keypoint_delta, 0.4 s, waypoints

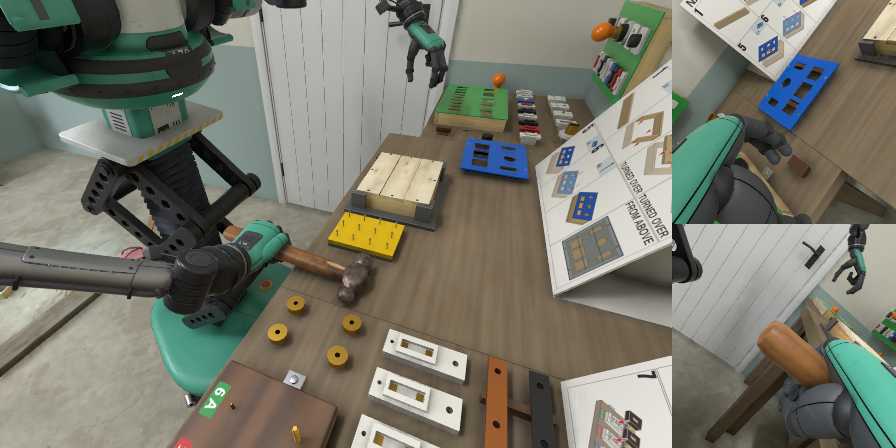R -129 426 440, 18 89 42, 34 -45 82, 0, tips 19 65 104, 21 43 63, 5 40 64, -10 36 61, -18 30 67. L 232 241 935, 0 100 0, -69 0 72, 58, tips 15 -10 124, 24 -84 126, 7 -83 125, -10 -40 66, -21 -39 59. Base. Camera 1185, -1 62 78, 100 2 0

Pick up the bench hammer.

R499479499501499502501499502t499519481i499495499m503502500r500502495l502500498 L500500500497500503503500496t500501500i500501500m500501500r500500500l500500500 B500500500
